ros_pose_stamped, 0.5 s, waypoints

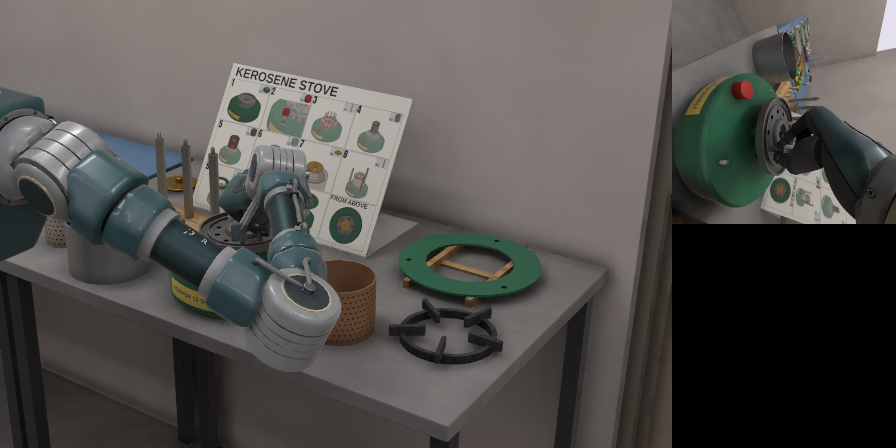R 464 -139 129, 59 9 -80, -6 100 7, 0, tips 15 35 125, 16 55 126, 6 44 66, -9 41 59, -21 40 54. Base. Camera -759 -1161 840, 75 53 -40, 58 -81 1
pose: {position: {x: 0.4641, y: -0.1391, z: 0.1294}, orientation: {x: -0.016, y: 0.949, z: 0.042, w: 0.312}}
gripper: {position: 0.0001}
thumb: {thumb_x: 0.0147, thumb_y: 0.0345, thumb_z: 0.1248}
index: {index_x: 0.0160, index_y: 0.0553, index_z: 0.1264}
middle: {middle_x: 0.0065, middle_y: 0.0438, middle_z: 0.0659}
ring: {ring_x: -0.0095, ring_y: 0.0409, ring_z: 0.0591}
little: {little_x: -0.0212, little_y: 0.0405, little_z: 0.0535}
base: {forward: 0.0000, left: 0.0000, turn_left: 0.000}

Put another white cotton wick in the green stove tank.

pose: {position: {x: 0.4644, y: -0.1397, z: 0.1808}, orientation: {x: -0.016, y: 0.949, z: 0.041, w: 0.312}}
gripper: {position: 0.0103}
thumb: {thumb_x: 0.0146, thumb_y: 0.0287, thumb_z: 0.1248}
index: {index_x: 0.0150, index_y: 0.0652, index_z: 0.1253}
middle: {middle_x: 0.0065, middle_y: 0.0418, middle_z: 0.0700}
ring: {ring_x: -0.0095, ring_y: 0.0409, ring_z: 0.0611}
little: {little_x: -0.0212, little_y: 0.0405, little_z: 0.0565}
base: {forward: 0.0000, left: 0.0001, turn_left: 0.000}
